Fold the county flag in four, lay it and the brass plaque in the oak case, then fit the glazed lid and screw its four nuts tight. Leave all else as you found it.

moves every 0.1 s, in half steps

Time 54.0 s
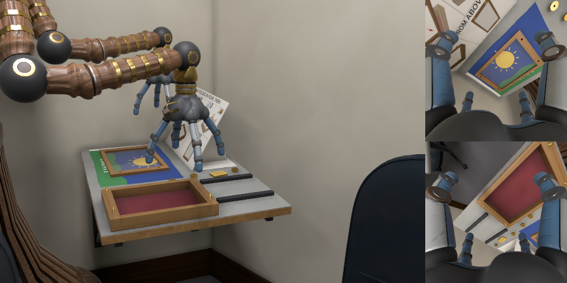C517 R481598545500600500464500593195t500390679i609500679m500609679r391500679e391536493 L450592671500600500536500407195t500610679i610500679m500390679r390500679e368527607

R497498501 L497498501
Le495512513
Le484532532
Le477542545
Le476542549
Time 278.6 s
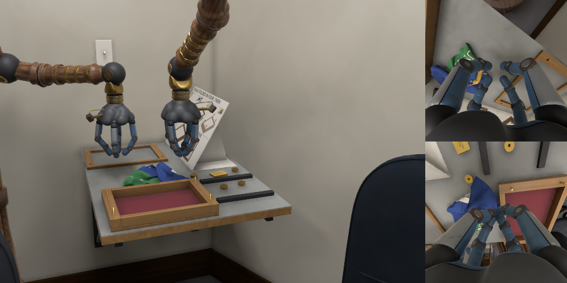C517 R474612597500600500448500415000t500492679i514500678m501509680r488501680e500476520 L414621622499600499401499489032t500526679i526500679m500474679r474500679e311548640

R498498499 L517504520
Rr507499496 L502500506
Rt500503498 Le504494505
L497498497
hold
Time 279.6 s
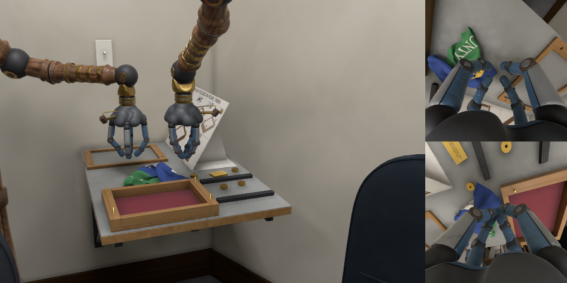C517 R476616601500600499433499426000t500491679i515499678m502509679r487501680e500482522 L425624627499600500401499489032t500526679i526500679m500474679r474500679e322543639

R511526530501536498500t500503498 L555508510
R511524528501536498500 L553508511
R508524527502534499500 L551514510
R508526525500534500500 L547520509
R506530521499530498500t500503498 L531528505
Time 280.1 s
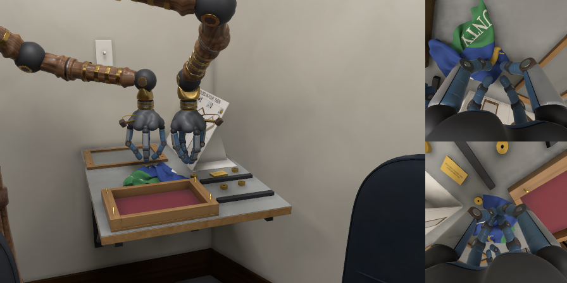C517 R479624609499600499412499452000t500491679i515499678m502509679r487501680e498494525 L440628630499600499401499489032t500526679i526500679m500474679r474500679e338537632

R505534517501524498500 L518534503
R502536512 L507536502
R500536506t500503498 L500536500
R498538501r505501497 L496536499e516500483
R498540499t500498500i502500501m500499500r500501499 L495534497
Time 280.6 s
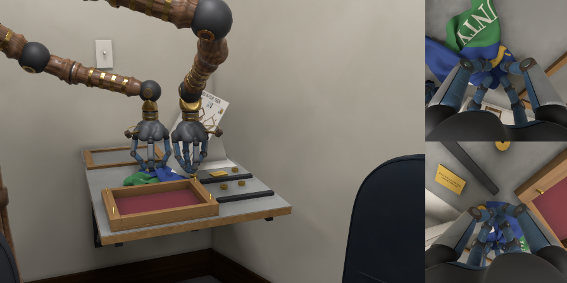C517 R481633612500600500408500462000t500491678i515499678m502509679r487501680e496503529 L443637630499600500401499489032t500526679i526500679m500474679r474500679e343537626

R498540499t500500499i499500501r502501500 L498520499
R500536500t500501500
R498520499t500501500i497500500m500498499r503501499 Li502500501
Ri496500500r504500499
R497500497500502500500t500502500i495501500m499493500r500500499
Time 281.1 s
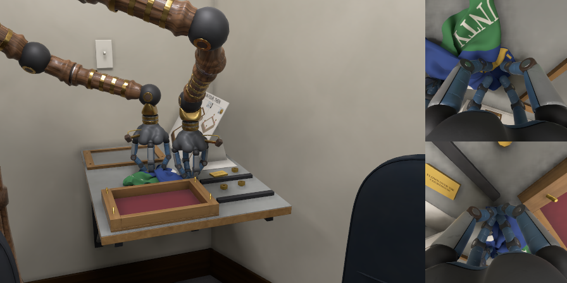C517 R481642612500600500408500462000t500490679i515499680m502509680r487501681e495508530 L443641630500600500401500489032t500526679i524500678m500474679r474500679e343537625

Rt500503500i494501499r501500499 Li503499501
Ri493501498m499493499r501500498
Rt500506499i491501499 Li503499502
Rt500507499i490502499
Rt500508499i489502499m499495498r502500499 Li503499502
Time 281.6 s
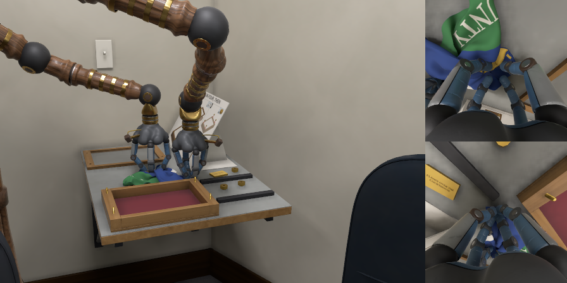C517 R480641612500600500407500463000t500490681i514498682m501507682r485501680e495508530 L443641630500600500401500489032t500526679i525500678m500474679r474500679e343537625

Rt500510497i485501495m500491496r508500496 Li504499502
R498504499t500516489i474501485m500475487r521499488 L497502497
R498502499t500525483i461501475m501463477r532499479
Rt500527480i457500470m500458472r535499475
Ri458501471r534500476
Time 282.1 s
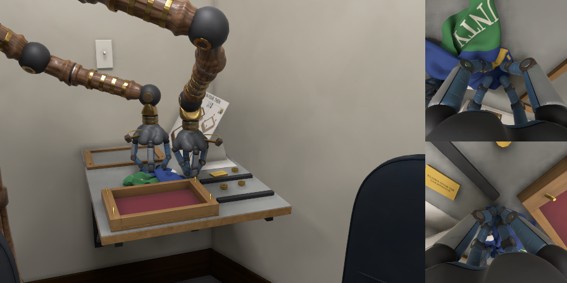C517 R481641612500600500407500463000t500492681i511499684m500506682r488499679e495508530 L443641630500600500401500489032t500526679i525500679m500474679r474500679e343537625

Rt500527482i458501471 Li504500502
Rr533501477
hold
hold
Li505500502
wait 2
R496502499 L489500499
R492502500 L477502501
R488500502 L468502504i504500501
R486502502 L464502505i503501501
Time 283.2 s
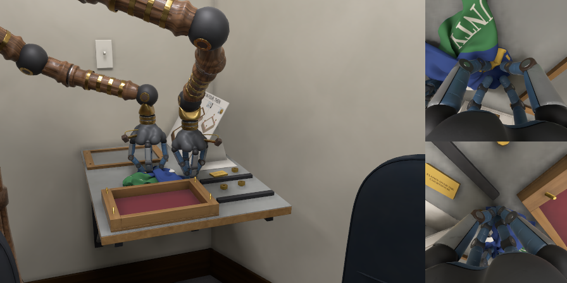C517 R480641612500600500407500463000t500492681i511498684m500506682r488499679e495508530 L440641630500600500401500489032t500526679i527499679m500474679r474500679e339540627

R488502502 L464502505
R488502502 L463502503i501502501
R488502502 L464502505
R486502502 L466502504i500503500
R487502504 L464502505
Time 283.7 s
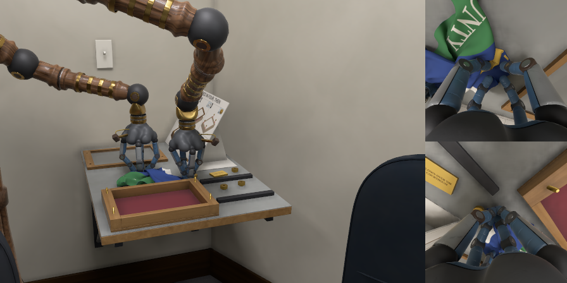C517 R478641613500600500407500463000t500492681i511499684m500506682r488499679e494509531 L432641632501600500401501489032t500526679i528498680m500474679r474500679e329544632

R489502503 L464502505
R488502502 L464502505i500503500
R488502502 L466502504
R488502502 L464502505
R488502502 L464502505i500503501
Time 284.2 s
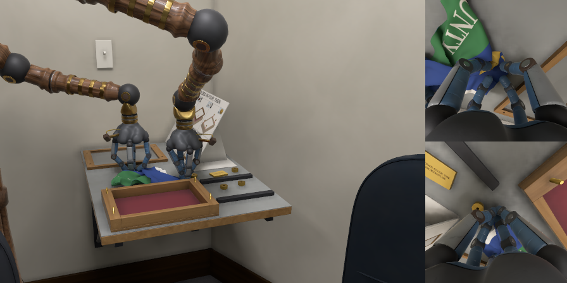C517 R475641614500600500407500463000t500492681i511499684m500506682r488499679e494509532 L423641634500600500401500489031t500525678i527499679m500474679r474500679e320548635

R488502502 L471502502t500501501
Lt500501500
Li499504500
hold
hold
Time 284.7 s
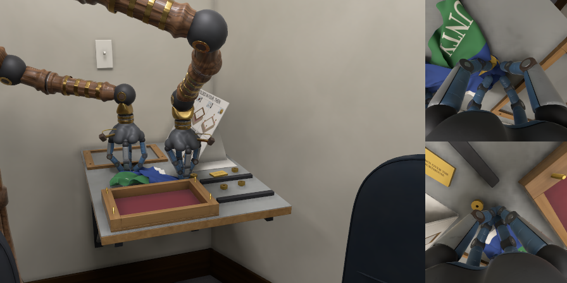C517 R474641615500600500407500462000t500492681i511499684m500506682r488499679e494510532 L420642634500600500401500489033t500526679i526500679m500474679r474500679e317550635

hold
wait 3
R497482497t500526483i460501473m500463475r531501478 L494482502
R497464497t500511492i477501484m500479487r517501487 L494462502i499504500
R490458501t500493497i502501494m500506496r495501497 L496450499
R480458502t500486497i515501497m500516496r483501500 L495450497i500498500
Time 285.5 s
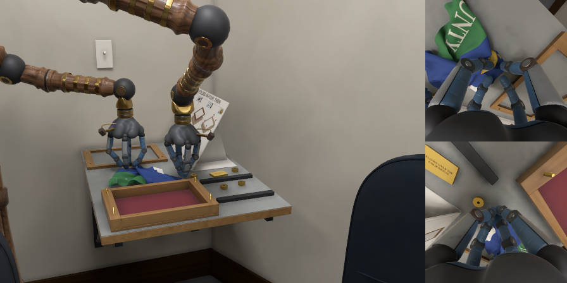C517 R473636615500600500407500463000t500490680i512498682m500506682r487499678e495506531 L419635634500600500401500489033t500526679i525503679m500474679r474500679e315549637

R473464502t500483500i518502497m500522499r483501501 L491452499i500497500e499484517
R471474500t500484501m500520502 L483454499
R479486500m500513501 L465454496
L448456493
L435456493
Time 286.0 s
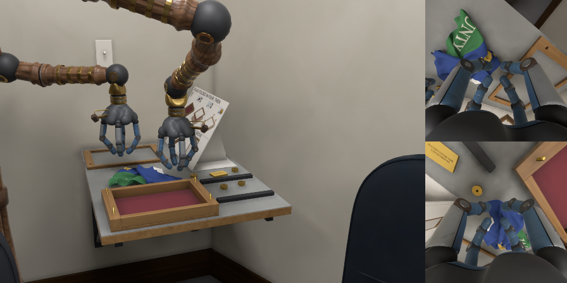C517 R468630615500600500407500462037t500471679i529500679m500528680r471500679e496504531 L414624634500600500401500489033t500526679i525500679m500474679r474500679e307549641

R498496499 L431458494
Ri500500499 L431458494e448506514
L433460493e452502513
L444466494
L456474494
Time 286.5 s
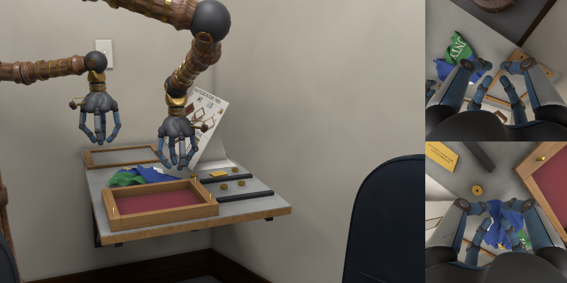C517 R468630615500600500407500463039t500471679i530500679m500529679r470500679e496504531 L395611632501600500401501489033t500526679i525500679m500474679r474500679e291552644

R498500499 L474486497
hold
hold
hold
R489516499
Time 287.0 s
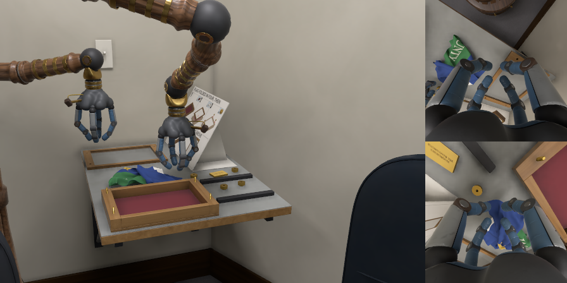C517 R468630615500600500407500463039t500471679i530500678m500529679r470500679e496504531 L392610632500600500401500489033t500526679i525500679m500474679r474500679e289552644

R479532500
R475538501500498500500
R480536502
R485528500
R491520499 L497498497
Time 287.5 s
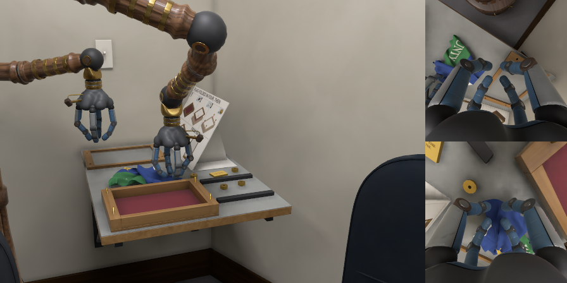C517 R463639616500600500408499462039t500471679i530500678m500529679r470500679e494511534 L392610632500600500401500489033t500526679i525500679m500474679r474500679e289552644

R498514499501500498500
R498514499
hold
hold
Rm500502501
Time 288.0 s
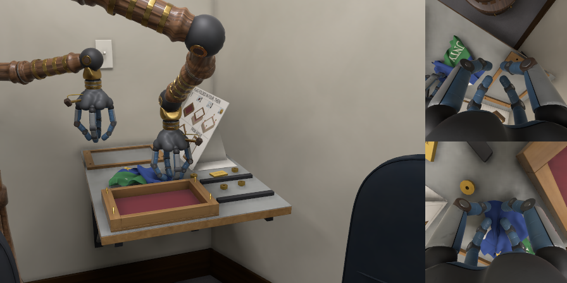C517 R463642616500600500408500462038t500471679i530500678m500528678r470500679e493513535 L392610632500600500401500489033t500526679i525500679m500474679r474500679e289552644

hold
Rt500503500i498500500m500500501r503500500
Rt500505500i496500500m500497501r505500500
R499504498t500505500
Rt500505500i496500500m500497501r505500500
Rt500505500i496500500m500497501r505500500
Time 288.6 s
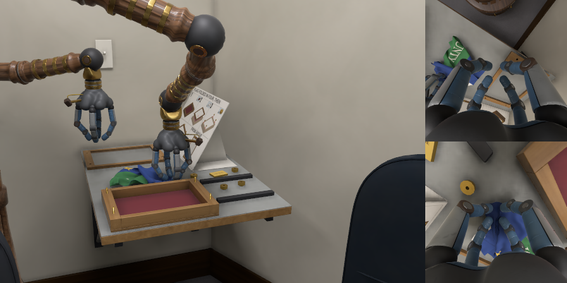C517 R463642616500600500408500462027t500477679i526500679m500524678r476500679e493513535 L392610632500600500401500489033t500526679i525500679m500474679r474500679e289552644

R498502499t500505500i496500500m500497501r505500500
Rt500505500i495500500m500497501r506500500
R499504498t500505500i495500500m500497501r506500500
Rt500505500i495500500m500497501r506500500
Rt500505500i495500500m500497501r506500499
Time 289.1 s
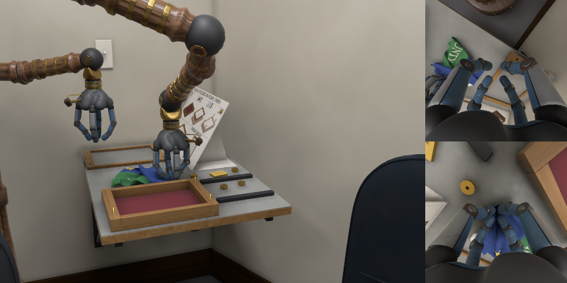C517 R463642616500600500408500462014t500484679i520500679m500518678r483500679e493513535 L392610632500600500401500489033t500526679i525500679m500474679r474500679e289552644

Rt500505500i495500500m500497501r506500499
R499502498t500505500i495500500m500497501r506500499
Rt500505500i495500500m500502501r506501499
R499504498t500506500i494500500r507501499
Rt500507499i498500499r503500498
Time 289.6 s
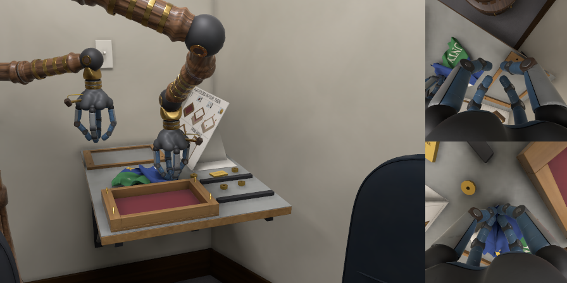C517 R464642616500600500408500462007t500490681i516501681m500517679r486501681e493513535 L392610632500600500401500489033t500526679i525500679m500474679r474500679e289552644

Rt500508499r503500498
Rt500509497i489499495m500494498r511499495
R494504495t500515490i477498487m500481490r524499487
Rt500522484i466497478m500471481r534499478
R497504497t500525482i463497475m499468478r537499474
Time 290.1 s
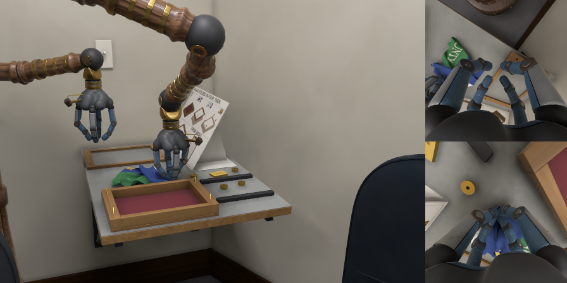C517 R463642616501600500408501462000t500494679i514505680m503514677r489501680e493513535 L392610632500600500401500489033t500526679i525500679m500474679r474500679e289552644

Rt500524484
Rt500523484m498471480
hold
hold
R497504497
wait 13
R498490499
R498474499
R498466499
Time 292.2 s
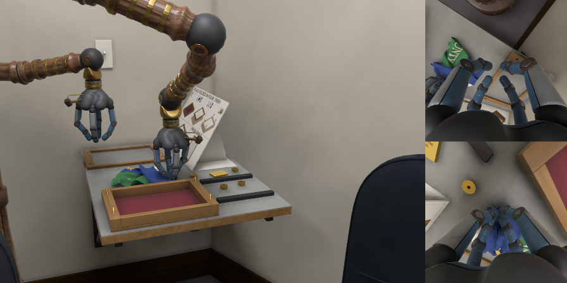C517 R463640616501600500408501462000t500494679i513505680m502514677r489501680e493511534 L392610632500600500401500489033t500526679i525500679m500474679r474500679e289552644

R497462497
R498462499
R499464498
R498464499
R499464498
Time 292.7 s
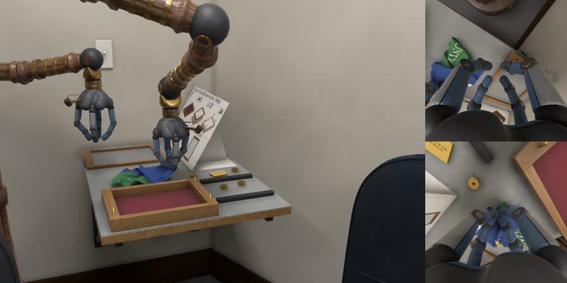C517 R463630616501600500408501462000t500494679i513505680m502514677r489501680e496505532 L392610632500600500401500489033t500526679i525500679m500474679r474500679e289552644

R498466499
R498468499
R498478501
hold
hold
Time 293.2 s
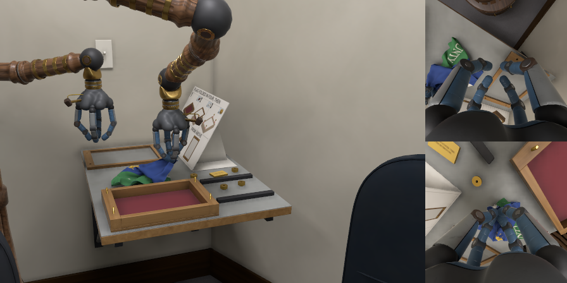C517 R464624616501600500408501462000t500494679i513505680m502514677r489501680e497502531 L392610632500600500401500489033t500526679i525500679m500474679r474500679e289552644

hold
R489472505500506500500
R481446512500512500500
R477430515500514500500
R479428519498516501500
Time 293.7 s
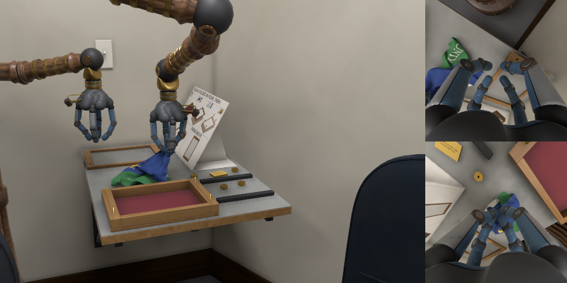C517 R461616618500600500406501467000t500494679i513505680m502513677r489501680e498498532 L392610632500600500401500489033t500526679i525500679m500474679r474500679e289552644

R479426519499516502500
R478426517501518502500
R481424512500522500500
R480426510498524501500
R484426509498530501500e505472511
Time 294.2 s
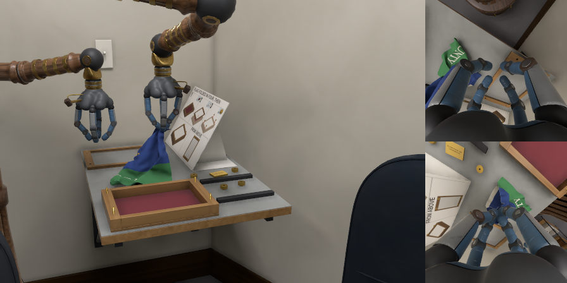C517 R456594623500600500401500487000t500495679i513505680m503513677r488501680e499491534 L392610632500600500401500489033t500526679i525500679m500474679r474500679e289552644

R485426507500534500500e504472507
R487426504500536500500
R488426502498536501500
R488426502498536501500
R486426502500536500500
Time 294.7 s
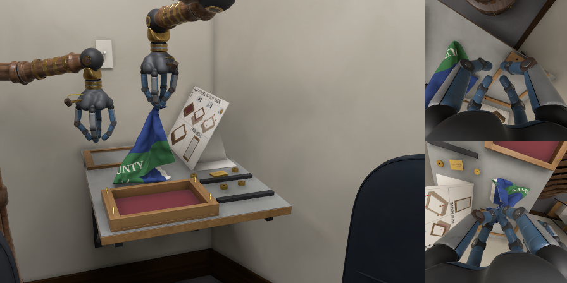C517 R453574624500600500402500521000t500495679i513505680m503513677r488501680e500484534 L392610632500600500401500489033t500526679i525500679m500474679r474500679e289552644

R489426503500536500500e504466505
R489424503501536502500
R486424502499536502500
R486426502498536501500
R488426502500534500500
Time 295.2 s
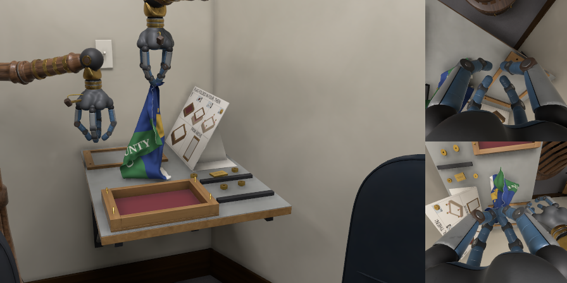C517 R450554625500600500415500553000t500495679i513505680m503513677r488501680e501475535 L392610632500600500401500489033t500526679i525500679m500474679r474500679e289552644

R488424502500534500500e501460510 Le505498503
R488424502498536501500e500458513
R488426502498536501500e498456513
R487426504500536500500e499456509
R487424504500536500500e497458511
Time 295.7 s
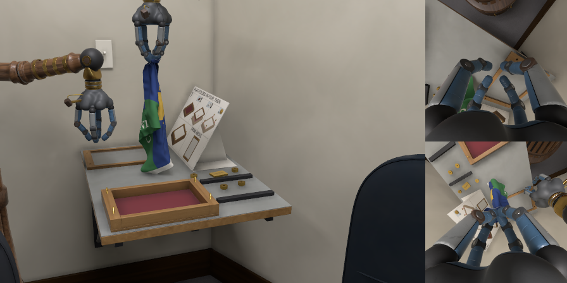C517 R447533626500600501438500578000t500495679i513504680m503513677r488501680e500462536 L392610632500600500401500489033t500526679i525500679m500474679r474500679e289552644

R488424502498536501500e497456509
R488428502499534502500e494456508
R488438502501530502500e493458504
R490450501500524500500e495470506
R494472500e498488507
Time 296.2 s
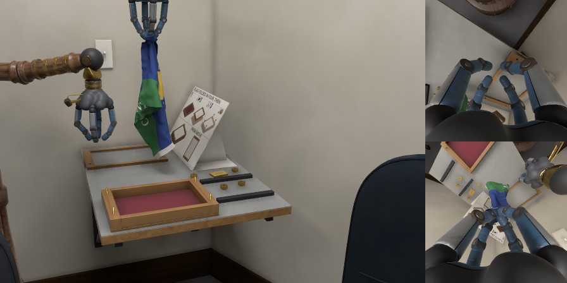C517 R445517627500600501462499593000t500495679i513504680m503512677r488501680e499450538 L392610632500600500401500489033t500526679i525500679m500474679r474500679e289552644

R498490499e499496504
R498498499500500500500
hold
hold
hold
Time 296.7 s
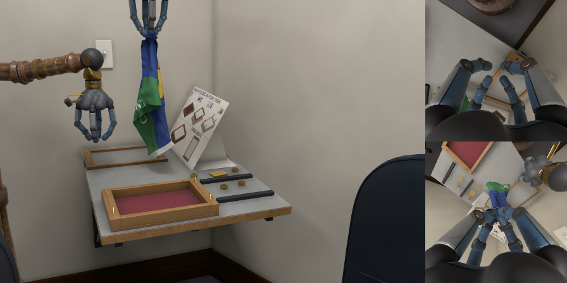C517 R445515627500600500465500594000t500495679i513504680m503512677r488501680e499449538 L392610632500600500401500489033t500526679i525500679m500474679r474500679e289552644

hold
hold
hold
hold
hold
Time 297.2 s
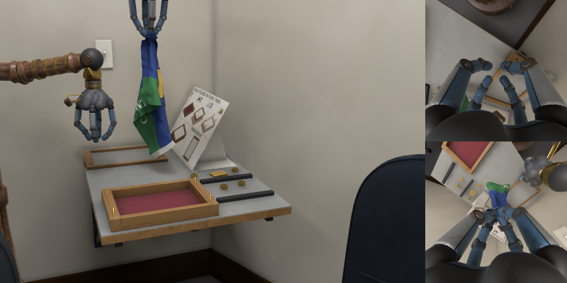C517 R445515627500600500465500594000t500495679i513504680m503512677r488501680e499449538 L392610632500600500401500489033t500526679i525500679m500474679r474500679e289552644

hold
hold
hold
hold
hold
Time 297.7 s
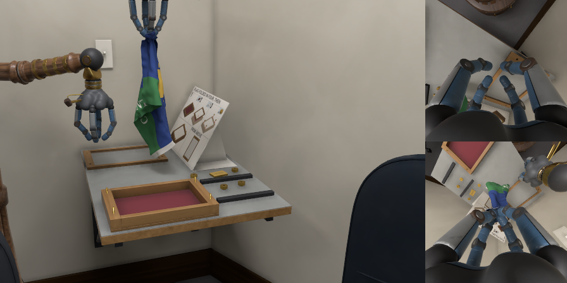C517 R445515627500600500465500594000t500495679i513504680m503512677r488501680e499449538 L392610632500600500401500489033t500526679i525500679m500474679r474500679e289552644

hold
hold
hold
L505482490506506486500t500501500i502500500m500499500r499500500
L514468479511514474500t500507500i507500500m500493500r493500500
L515462473513516469500t500512500i513500500m500488500r488500500
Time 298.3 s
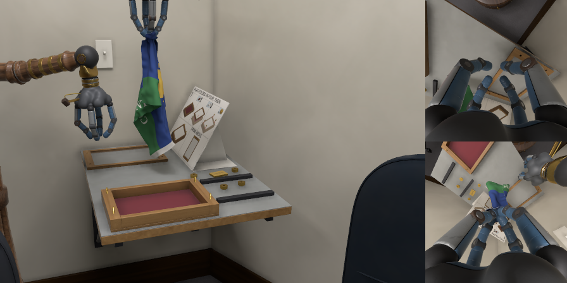C517 R445515627500600500465500594000t500495679i513504680m503512677r488501680e499450538 L394607631507600503401507493034t500527679i526500679m500474679r474500679e286553644

L515462473513516469500t500516500i517500500m500483500r483500500
L517462474511518467500t500512500i514500500
L518462476511518467500t500507500
L516462478512516469500m500496500e460504498
L518462478512516469500e460504498
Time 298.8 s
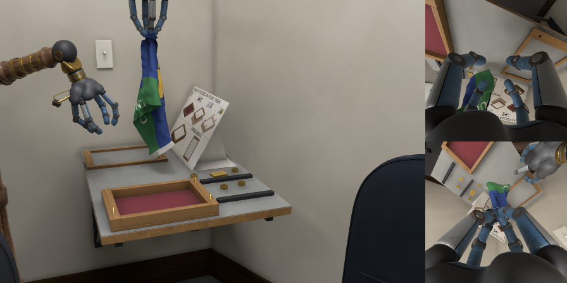C517 R445515627500600500465500594000t500495679i513504680m503512677r488501680e499450538 L400596624539591511408538513069t500544679i544500679m500456679r456500679e275555642

L519464480511516467500e458504494
L519464482513516467500
L518462484515516468500
L521464487515514468500
L524464491517512468500
